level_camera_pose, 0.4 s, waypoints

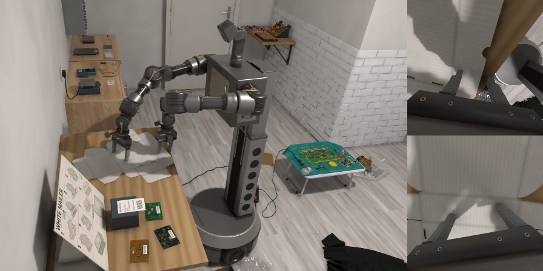R -367 1123 1527, -11 99 -13, -76 0 65, 96. L -132 1119 1592, -8 100 -5, 84 10 53, 55. Base. Camera 1139, 4 53 85, 100 -8 0
R408781632489599487424500565096 L467780648492600495584510553055 B500500500

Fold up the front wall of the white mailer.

R409785632490599488424500565096 L462780645
